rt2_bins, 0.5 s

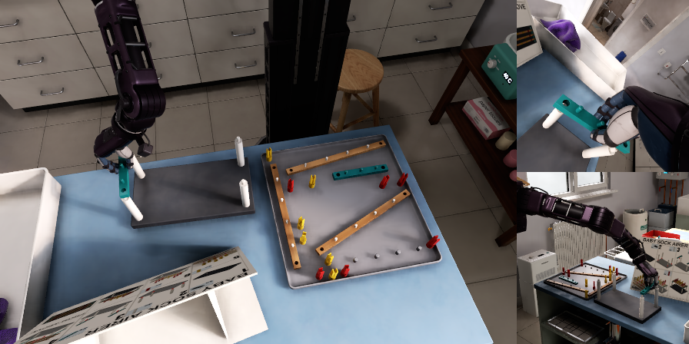R 399 -549 157, 0 -2 -100, -3 -100 2, 14, tips 12 23 105, 20 49 106, 5 51 106, -8 35 49, -18 34 45. Base. Camera 879 -307 809, -53 7 -84, 17 99 -3

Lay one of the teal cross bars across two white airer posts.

0 128 127 127 128 128 126 255 129 128 128 128 127 128 128 128 128 128 128 128 128 128 128 128 128 128
